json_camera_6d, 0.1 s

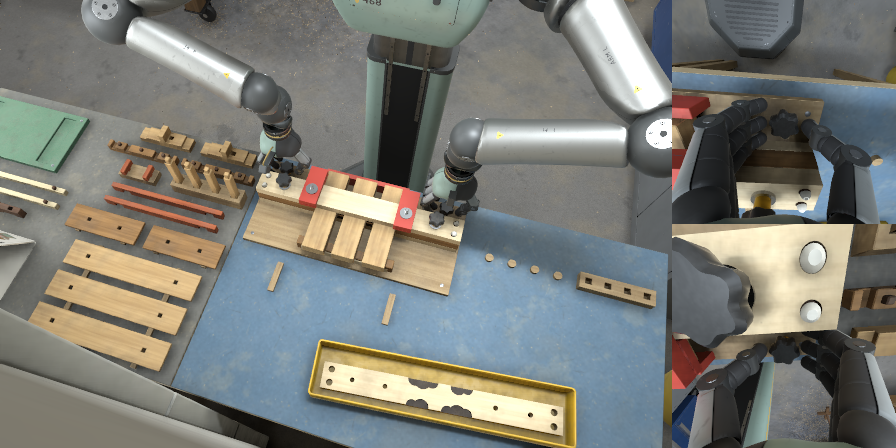R -119 -137 1232, 4 44 90, -96 -25 16, 39, tips 0 -29 145, 23 28 146, 0 27 147, -23 27 146. L 253 -37 1171, 3 45 89, 95 25 -16, 40, tips 0 30 145, 23 -27 146, 0 -28 147, -23 -28 146. Base. Camera 1064, -3 -44 -90
{"right": {"position": [-0.119, -0.137, 1.232], "rotation": [-0.290, 0.865, -0.409, -0.956, -0.246, 0.158], "gripper": 0.039, "thumb": [0.000, -0.029, 0.145], "index": [0.023, 0.028, 0.146], "middle": [0.000, 0.027, 0.147], "ring": [-0.023, 0.027, 0.146]}, "left": {"position": [0.253, -0.037, 1.171], "rotation": [0.300, -0.855, 0.423, 0.954, 0.255, -0.161], "gripper": 0.040, "thumb": [0.000, 0.030, 0.145], "index": [0.023, -0.027, 0.146], "middle": [0.000, -0.028, 0.147], "ring": [-0.023, -0.028, 0.146]}, "base": [0.000, 0.000, 0.000]}

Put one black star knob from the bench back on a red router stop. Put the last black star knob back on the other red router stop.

{"right": {"position": [-0.119, -0.137, 1.231], "rotation": [-0.291, 0.865, -0.409, -0.956, -0.247, 0.159], "gripper": 0.035, "thumb": [0.000, -0.026, 0.145], "index": [0.023, 0.025, 0.146], "middle": [0.000, 0.023, 0.147], "ring": [-0.023, 0.024, 0.146]}, "left": {"position": [0.253, -0.037, 1.171], "rotation": [0.300, -0.855, 0.423, 0.954, 0.255, -0.161], "gripper": 0.035, "thumb": [0.000, 0.027, 0.145], "index": [0.023, -0.024, 0.146], "middle": [0.000, -0.024, 0.147], "ring": [-0.023, -0.025, 0.146]}, "base": [0.000, 0.000, 0.000]}
